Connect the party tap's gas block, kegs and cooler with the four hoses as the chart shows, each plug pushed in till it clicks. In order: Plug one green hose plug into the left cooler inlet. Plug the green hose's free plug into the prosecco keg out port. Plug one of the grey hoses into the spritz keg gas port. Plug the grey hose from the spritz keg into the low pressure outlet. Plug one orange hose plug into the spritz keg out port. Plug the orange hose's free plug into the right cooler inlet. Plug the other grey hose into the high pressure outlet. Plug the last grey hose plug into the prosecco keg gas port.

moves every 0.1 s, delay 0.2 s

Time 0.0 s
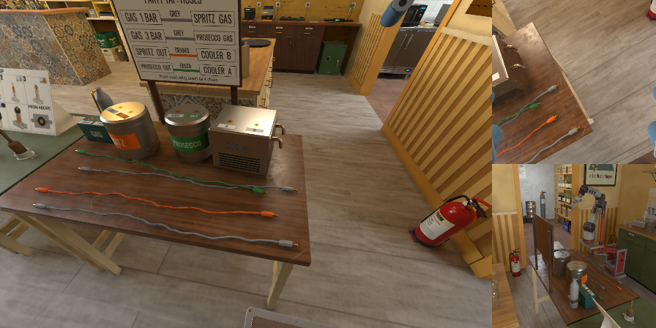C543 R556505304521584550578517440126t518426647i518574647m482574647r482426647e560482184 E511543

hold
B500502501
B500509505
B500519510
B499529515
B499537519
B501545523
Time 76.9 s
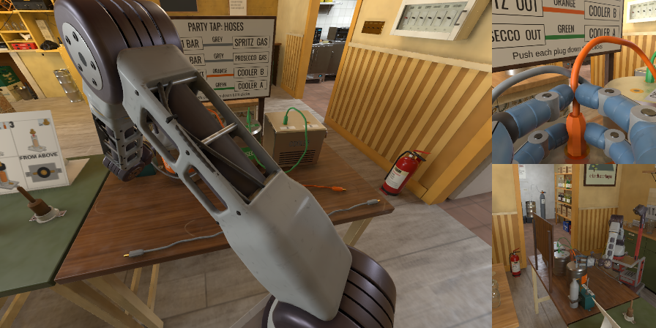C538 R444580409547497588588501453000t518493648i518509647m482514646r482489646e462509319 E465538

R501509501
R501504501
R501504501
hold
hold
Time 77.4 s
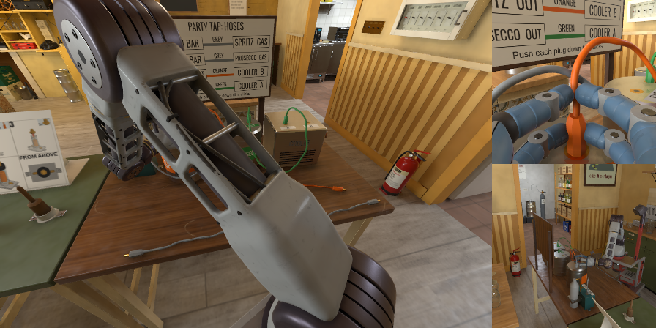C538 R444580409547498588588500453000t518493648i518509647m482514646r482489646e463508318 E465538

R501502500t501531478i500458468m500459473r500539472
R501499500t501511491i500480487m500479489r500519489
Rt501486498i500510498m500506499r500491499
R500499500t500478499i500522500m500517501r500481501
R498499496500499500500t500475500i500526501m500520501r500479501
R495498490499498499500t500485501m500516502
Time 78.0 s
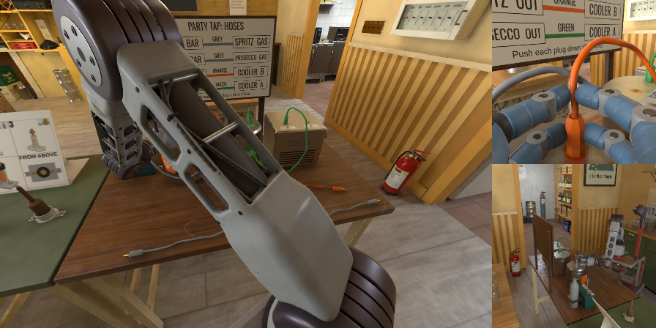C538 R444580409547499588588500453008t518487645i518511644m482516645r482485645e463507318 E465538

R491498481498496498500t500496501i500507501m500506501r500494501
R488498471498494498500m500500501
R492498457497493497500i500498500m500498500r500502500
R501498449495494499500t500501500i500498500
R523500454494500506500
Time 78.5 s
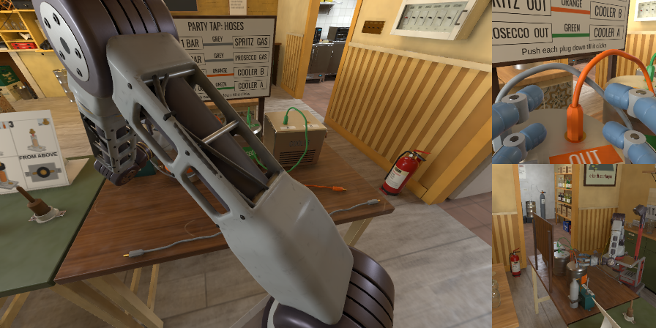C538 R440579399541500591591496459048t518468647i518533647m482532647r482468647e463502310 E465538

R545502466493507514500
R560504481494515522500
R565505492496522526500
R563506499499526528500
R560505500501528529500
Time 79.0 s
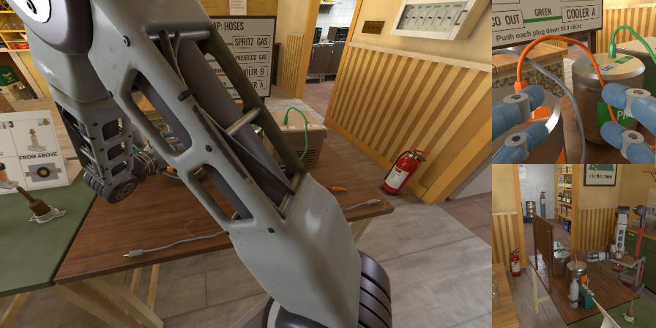C538 R459580381547518587586512451046t518469647i518531647m482531647r482469646e476489301 E465538

R556505500503529529500
R552505500504529528500
R548505500506529526500
R546505499507530525500
R543505499508531524500
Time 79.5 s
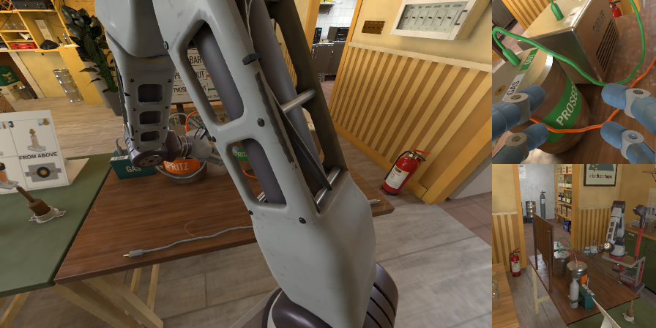C538 R492584380569547556531551419046t518469647i518531647m482531647r482469646e492481304 E465538

R541505498509531523500
R539505498509531522500
R538505498510532521500
R537505499511532520500
R536505499511533518500
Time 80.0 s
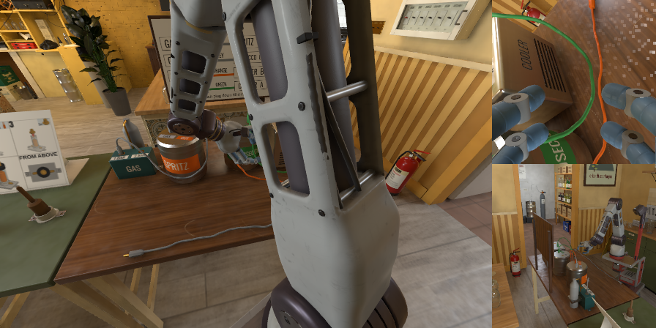C538 R513587378567569526462563432046t518469647i518531647m482531647r482469646e507477305 E465538

R536505499511533517500
R535506500511534516500
R535504500512534515500
R534505500512534514500
R534504500512534513500
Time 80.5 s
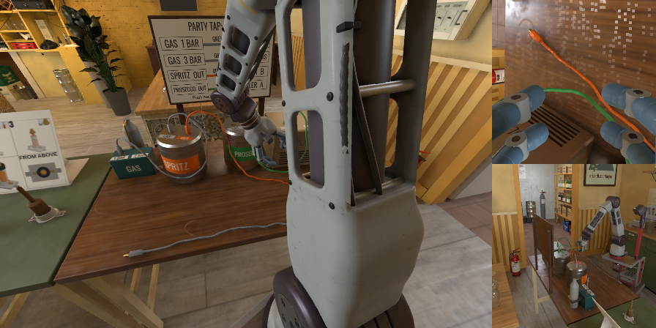C538 R529590377554584506419554477046t518469647i518531647m482531647r482469646e518476305 E465538

R534505502512535513500
R535504502512536512500
R536504502512536511500
R537504503511535510500
R538505503511535510500
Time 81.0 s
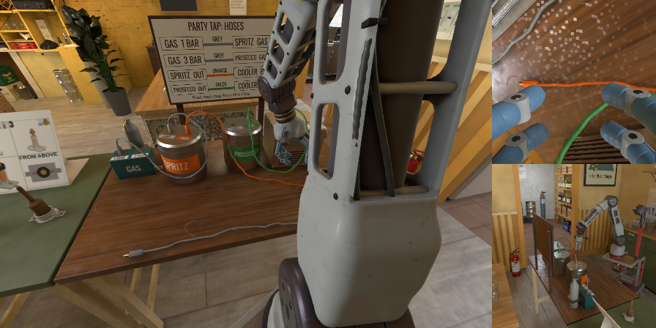C538 R547593377534594498416532543046t518469647i518531647m482531647r482469646e529475305 E465538

R540506504511536509500
R541508504511537509500
R543512504510537509500
R545517504508537508500
R543526505506535508500
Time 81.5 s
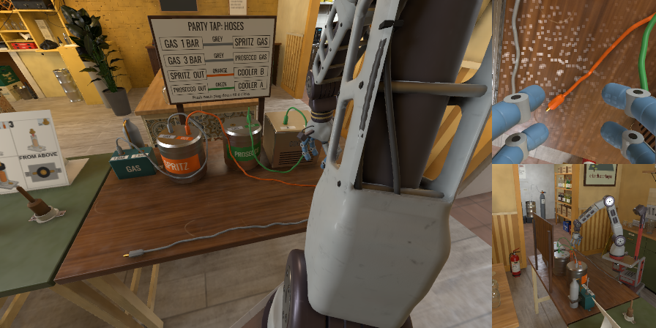C538 R569598379514599501465504594046t518469647i518531647m482531647r482469646e540477307 E465538

R537533505504532508500
R526535504501523506500
R515533502499514504500
R506526501498507503500
R502516500
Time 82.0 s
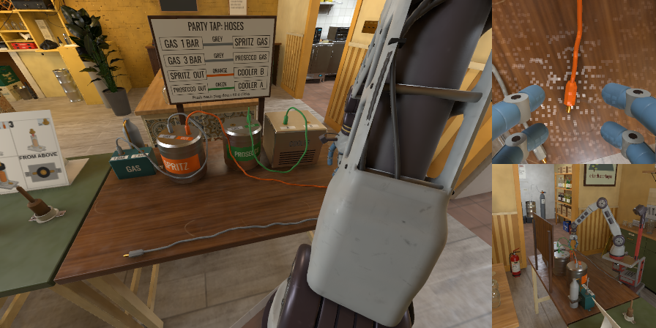C538 R585612381503600502511498599046t518469647i518531647m482531647r482469646e554485319 E465538

R500507501499500500500
R499502500
hold
hold
R500502500t500502500i500498500m500498500r500501500
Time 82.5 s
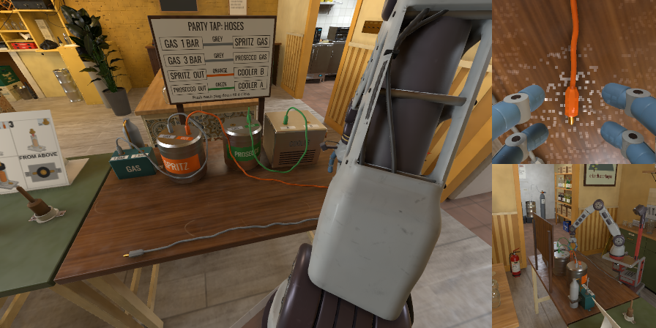C538 R586618381501600500516500599046t518469647i518531647m482531647r482469646e555487323 E465538

R500505500t500505500i500495500m500495500r500505500
R500511499500501501500t500505500m500495500
R499516498500502501500t500506500i500495500m500495500r500505500
R499521498500504501500t500505500i500495500m500495500r500505500
R499524499500504501500t500501500i500499500m500499500r500501500
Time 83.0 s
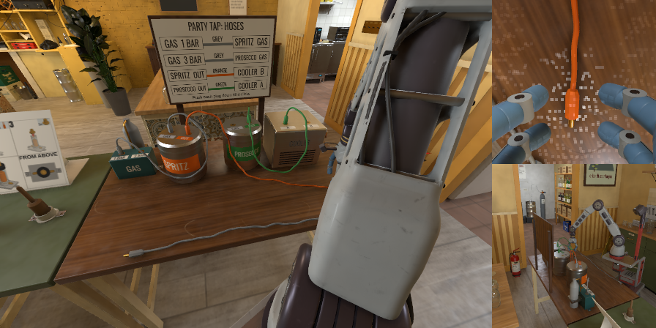C538 R586621381501600500517500599037t518473647i518527646m482527647r482473646e557489325 E465538

R500523499501503500500t500509498i500488497m500487497r500512497
R499519499t500501500i500499500m500498500r500501500
R499512500t500504499i500495499m500495499r500505499
R500508501t500497500i500503501m500504501r500497501
Ri500502501r500498501
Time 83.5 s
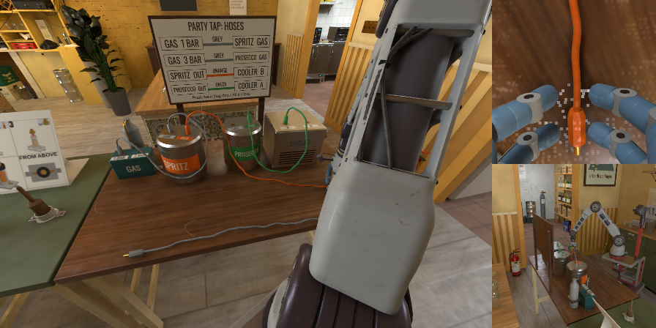C538 R585632381500600500521500598023t518480646i518519645m482519646r482480645e560494330 E465538

Rt500498501
R500501500
Rr500498501
Rt500501500i500499500m500499500r500500501
Rt500504500i500495500m500496500r500504500
Rt500505500
Ri500495500m500496500r500505500
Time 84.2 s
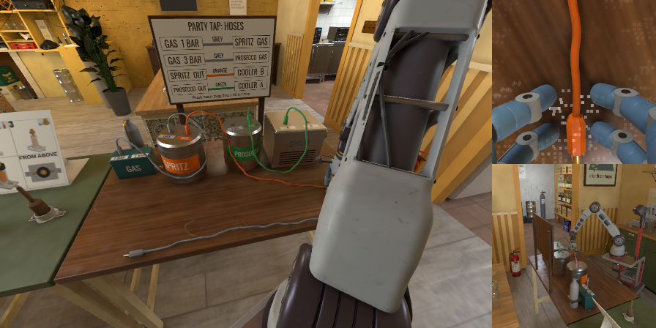C538 R585633381500600500521500598026t518479646i518521647m482522646r482479646e560494330 E465538

Rt500505500i500495500m500496500r500504500
Rt500505500i500495500m500496500r500504500
R500501500500500500500t500505500i500495500m500496500r500504500
Rt500505500i500495500m500496500r500504500
Rt500505500i500495500m500501500r500499500
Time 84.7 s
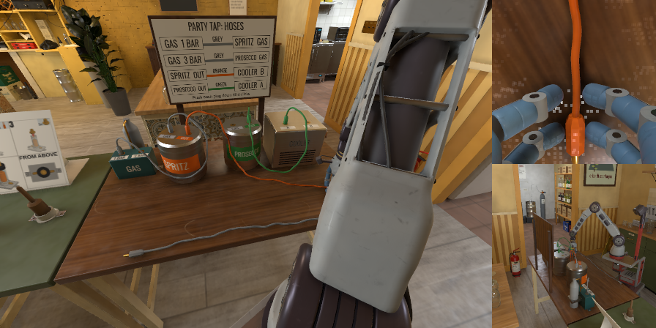C538 R585633381500600500521500598012t518486647i518514647m482516646r482484646e560494330 E465538

Rt500505500i500495500m500501500r500499500
Rt500505500i500495500
Rt500506500i500494500
Rt500507499i500493499
Rt500508496i500489495m500491497r500509497
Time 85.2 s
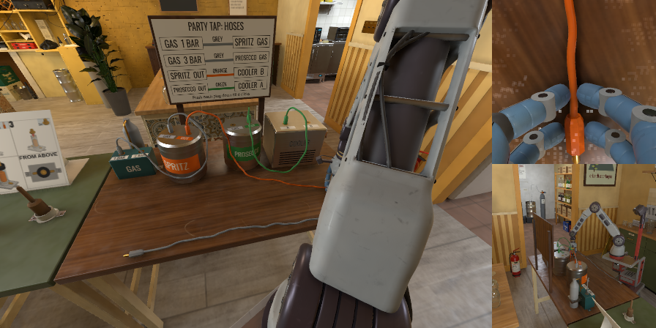C538 R585633381500600500521500598004t518490648i518510648m482516647r482484647e560494330 E465538

Rt500522488i500470482m500471486r500528486
Rt500533478i500455466m500458472r500542472
Rt500537475i500452461m500455467r500545467
R499497501
R499490502501500499500r500544468
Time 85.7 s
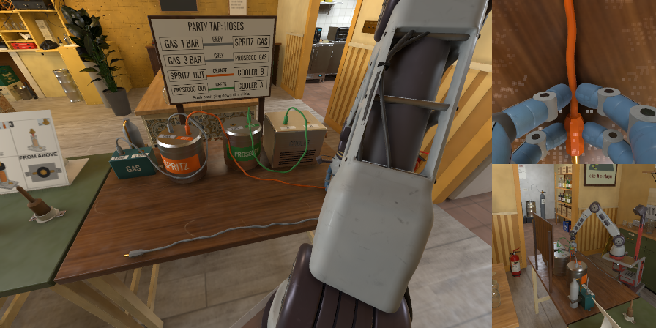C538 R585633381500600500521500598002t518491647i518509647m482513646r482487645e560494330 E465538

R499479504504503501500
R499469506506506504500
R499458508507510508500
R498451511509514513500
R498449514512516517500
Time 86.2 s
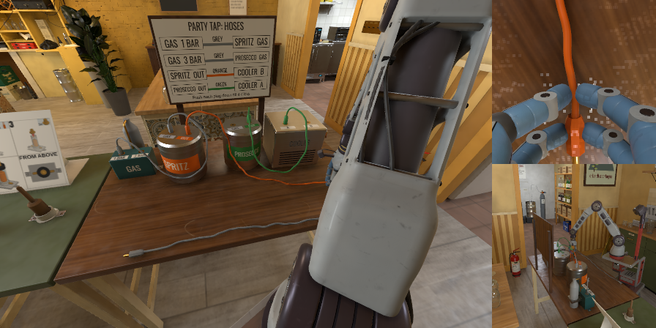C538 R584623383497600506527495596001t518492647i518509647m482513646r482488645e557488322 E465538

R498452515513516520500
R499455516514515522500
R498459517515514523500
R498463518516512523500
R497466519517511523500
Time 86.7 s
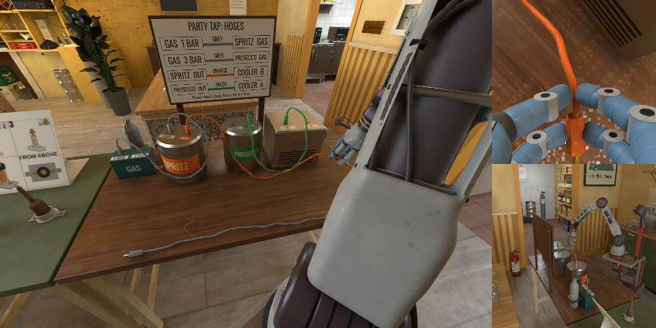C538 R582595392467588535558489581001t518492647i518509647m482513646r482488645e559482310 E465538

R497470521517510523500
R495473523518509523500
R494475526519509522500
R492477528520509522500
R490480532521508522500
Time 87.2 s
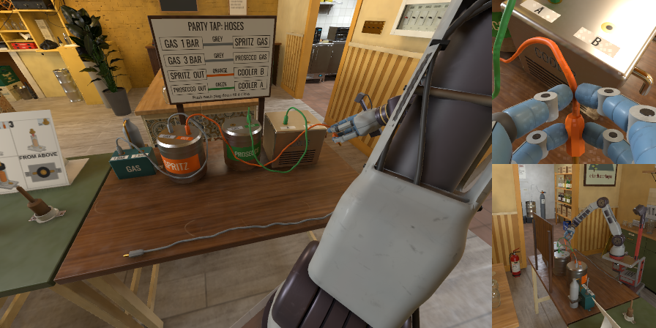C538 R579578405447554565575493566001t518492647i518509647m482513646r482488645e564483309 E465538

R487484536521507521500
R483489540520507519500
R479494542519506516500
R479501539514504512500
R481506532509501507500
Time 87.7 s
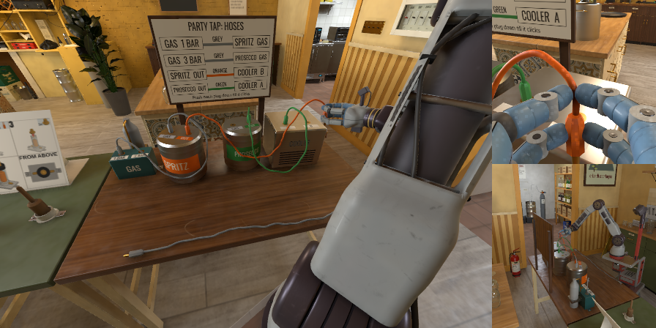C538 R573569422446512583584499555001t518492647i518509647m482513646r482488645e569492322 E465538

R487505521505500503500
R491505512503499501500
R497502505
R498502502
hold
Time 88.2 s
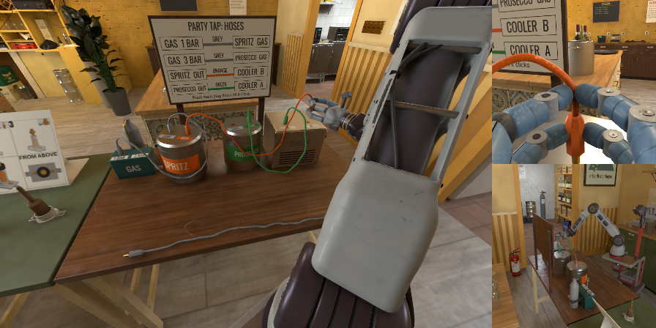C538 R566571435446497584584500554001t518492647i518509647m482513646r482488645e568499332 E465538

hold
hold
hold
hold
R501501499
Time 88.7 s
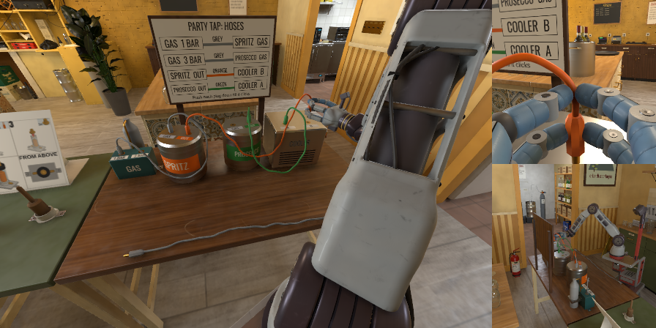C538 R566571435446497584584500554001t518492647i518509647m482513646r482488645e568499332 E465538

R501503498
R502507497501500501500
R502509496
R502510496
R501510497501500500500
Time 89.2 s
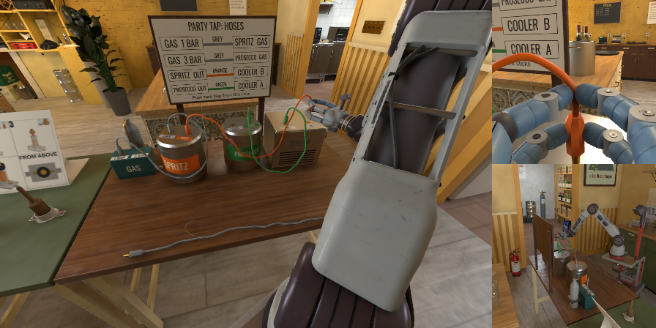C538 R567573434446496584584500554001t518492647i518509647m482513646r482488645e570500333 E465538

R501512499
R500512500
R500511500
R500514500
R500514500
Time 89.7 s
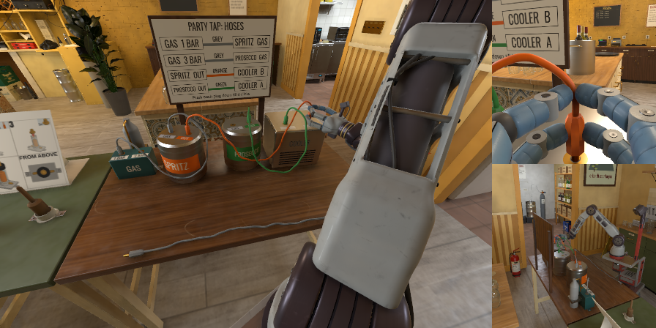C538 R567578433446495584584500554001t518492647i518509647m482513646r482488645e572504335 E465538

R500517500
R500516500
R500516500
hold
R500514500
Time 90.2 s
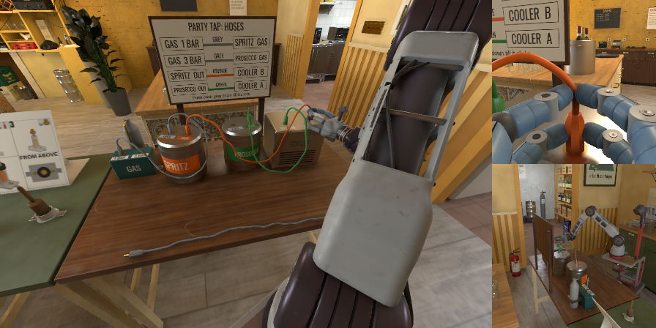C538 R567580433446493584584499554001t518492647i518509647m482513646r482488645e573506337 E465538

R500509500
R500504499
R500503499
hold
hold
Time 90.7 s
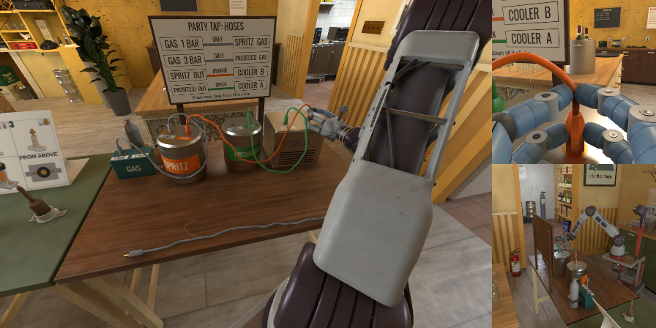C538 R567580433446494584584499554001t518492647i518509647m482513646r482488645e572505336 E465538

hold
R501502499t501531479i500457467m500459473r500539473
R501500499t501511491i500479486m500479489r500519489
Rt501487499i500510498m500507500r500492500
R501500499t501478500i500522500m500517501r500482501
R503499495499501500500t501476501i500526501m500520501r500479502
R506498490499502501500t500485500i500518501r500484501
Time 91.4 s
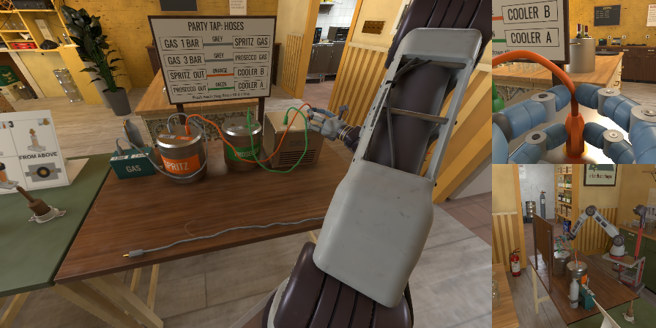C538 R567580433446495584584500554017t519482646i518515645m482518646r482482645e572505336 E465538

R511498482497503502500t500496500i500507500m500506500r500494500
R514500472496505503500
R514498458495507504500i500499500m500498500r500502500
R509500448493507504500
R495500443492502498500m500499500r500501500
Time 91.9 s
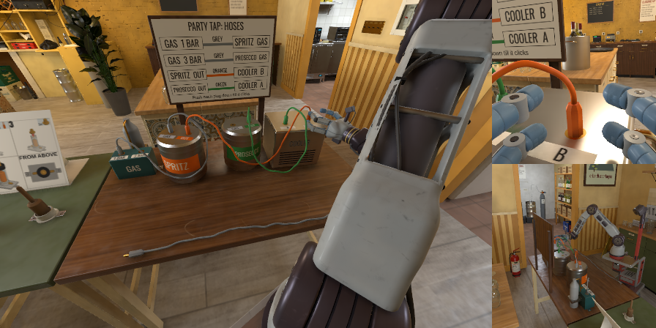C538 R573579421453498588588506547047t519468647i518532647m482532647r482468646e574499328 E465538

R478502443492496492500
R461502449493489488500
R450503458494484485500
R444504465497479481500
R442504468499475479500
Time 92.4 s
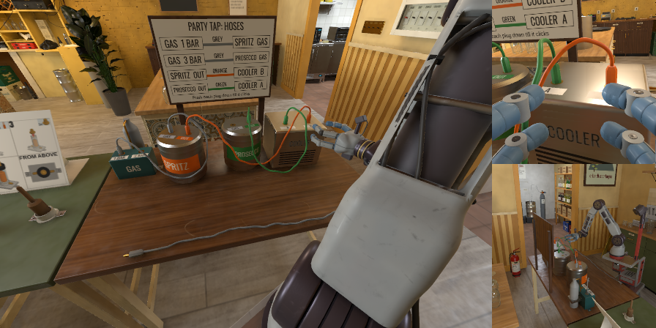C538 R562580395448513585586502552047t519469647i518531647m482531647r482469646e566485311 E465538

R441505470501472478500
R442504470504470476500
R445505471506468476500
R448504472507467477500
R452504474508467478500
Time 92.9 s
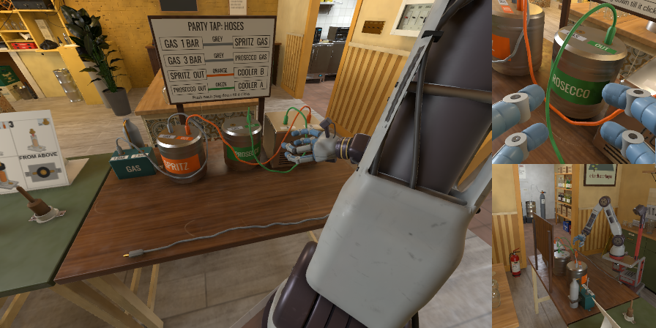C538 R529584376424539552543470585046t519469647i518531647m482531647r482469646e551477304 E465538

R454504475510467479500
R457505477511467480500
R460505477512466482500
R462504478512466483500
R463504478513466484500
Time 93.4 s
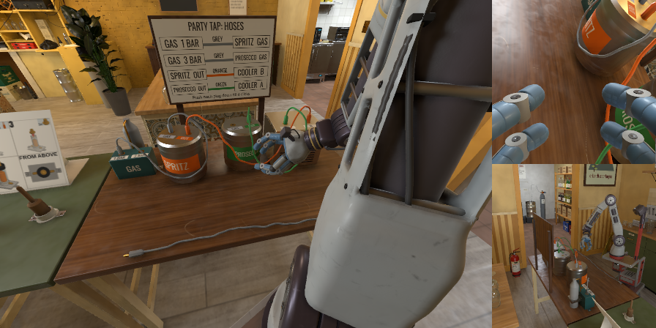C538 R508586363423561519483451585046t519469647i518531647m482531647r482469646e537473297 E465538

R464504478513466486500
R466504479514466487500
R466504480514466488500
R466504480514465489500
R467505480514465490500
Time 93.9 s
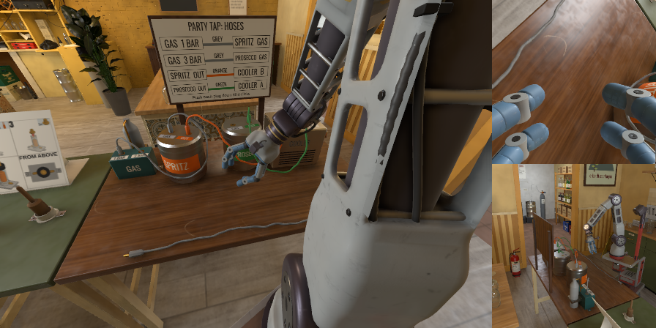C538 R488590350441580491423448537046t519469647i518531647m482531647r482469646e528471290 E465538

R468504480514465491500
R467504481514465492500
R466504482514464493500
R466504481514464495500
R465504481514464495500
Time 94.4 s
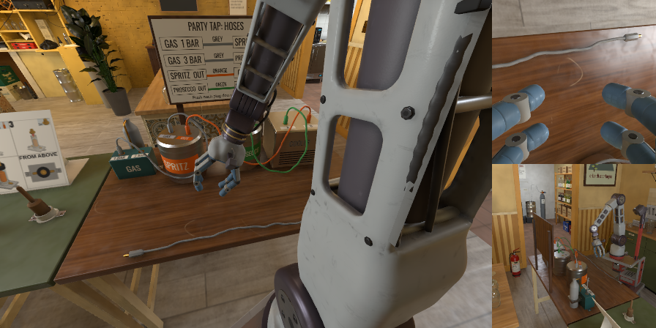C538 R471592340465592482413461468046t519469647i518531647m482531647r482469646e521471287 E465538

R464504481514464496500
R462504481514464497500
R460505481514464497500
R458507480513464497500
R455512479512464498500
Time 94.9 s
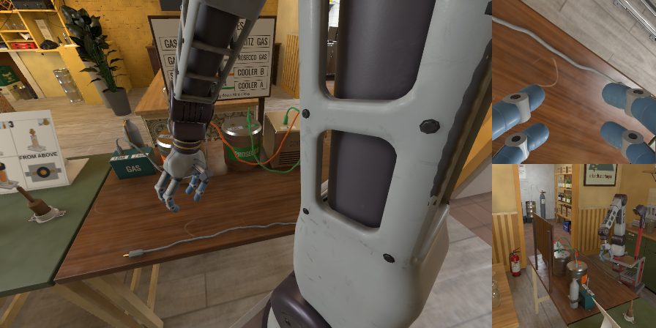C538 R454595331481598489446480418046t519469647i518531647m482531647r482469646e513471285 E465538

R454517478511464498500
R456527480509466496500
R461534483507470495500
R473537489504479495500
R486533494501488495500
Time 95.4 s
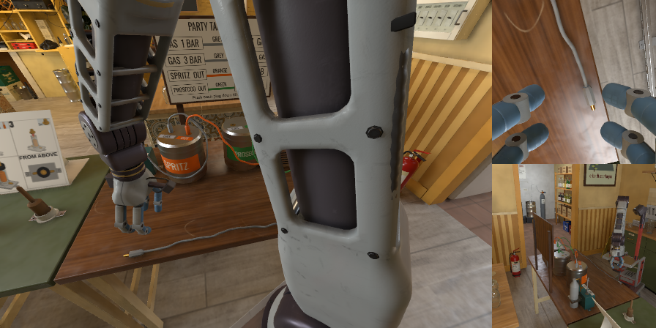C538 R430606320493600500512501401046t519469647i518531647m482531647r482469646e493477288 E465538

R494525498499495496500
R498516499499499497500
R500507500
hold
hold
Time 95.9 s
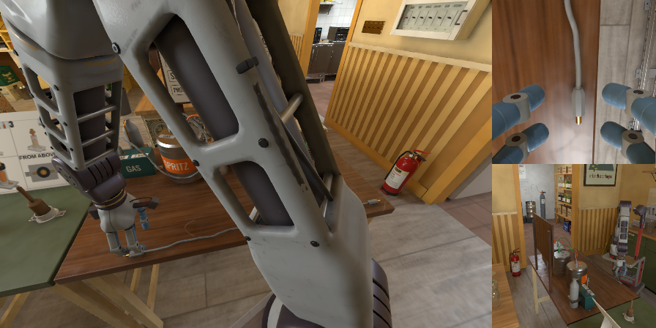C538 R426618318499600500523500403046t519469647i518531647m482531647r482469646e481483292 E465538

hold
R500503500t500504500i500497500m500497500r500503500
R500506499t500505500i500495500m500495500r500505500
R500511499t500505500i500495500
R500516498t500505500i500495500m500495500r500505500
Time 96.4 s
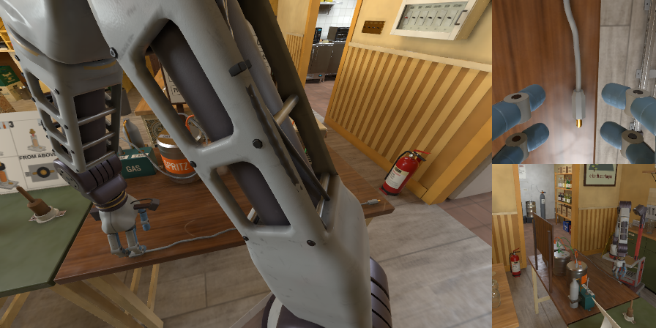C538 R426619318499600500522500403041t519472647i518529647m482529647r482471646e481483292 E465538

R500521498t500505500i500495500m500495500r500504500
R500524498t500501500i500499500m500498500r500501500
R500523498t500509497i500487496m500487496r500513496
R501519499t500501500i500499500m500499500r500501500
R500513500500499500500t500504499i500495499m500495499r500504499
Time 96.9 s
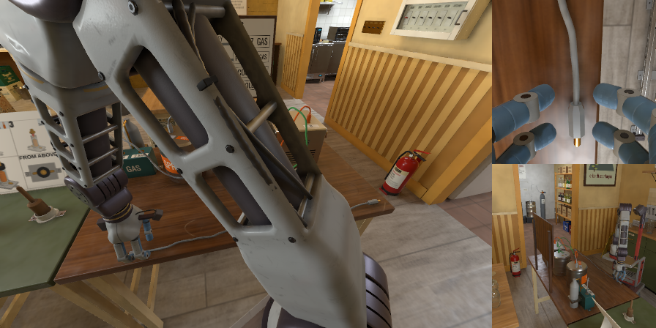C538 R426631317499600500522500403023t519480645i518519645m482519645r482481645e474488295 E465538

R500508500t500497501i500504502m500504502r500496502
R500503500500500500500
Rt500497501
Ri500504502m500503501
R500502499m500504501
Rt500500501i500501502m500500501r500500501
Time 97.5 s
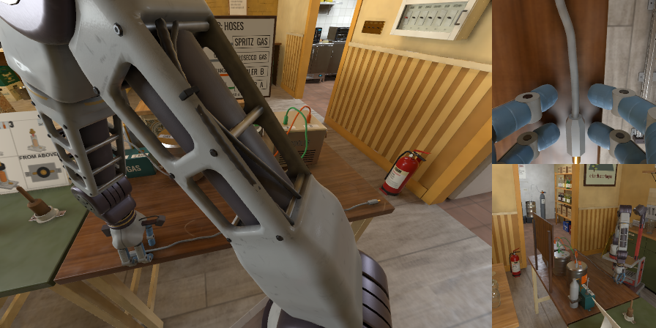C538 R426633317500600500523500403024t519479646i518519646m482520646r482479646e471490296 E465538

Rt500504501i500497501m500496501r500504501
Rr500504500
Rt500506500i500495500m500495500r500506500
Rt500506500i500495500m500494500r500506500
Rt500507500i500495500m500494500r500505500
Ri500495500m500494500r500506500
Rt500507499i500495500m500499499r500501499
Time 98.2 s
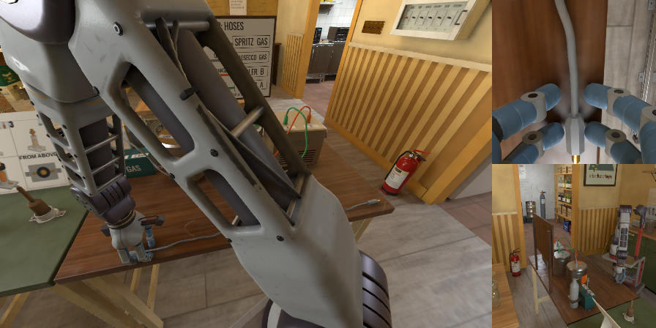C538 R426633317500600500523500403015t519484647i518515647m482515647r482484647e472490296 E465538

Rt500507499i500495500
Rt500506499i500495500
Rt500506500i500495500
Rt500506500i500494500r500501500
Rt500507499i500493499
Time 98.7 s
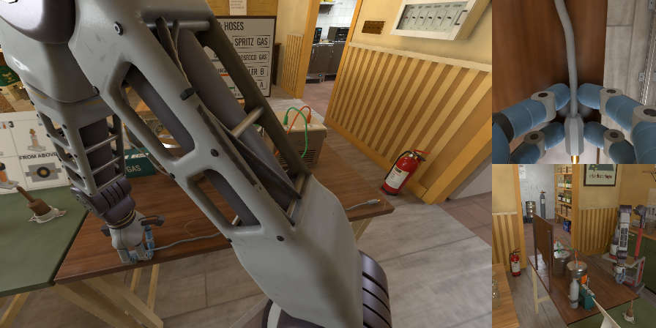C538 R426633317500600500523500403004t519490647i518511647m482515647r482484647e472490296 E465538

Rt500504498i500496498
Rt500518491i500477488m500480491r500521491
Rt500530482i500461474m500463479r500537478
R501503500t500538474i500452461m500454467r500546466
R501498501500500501500
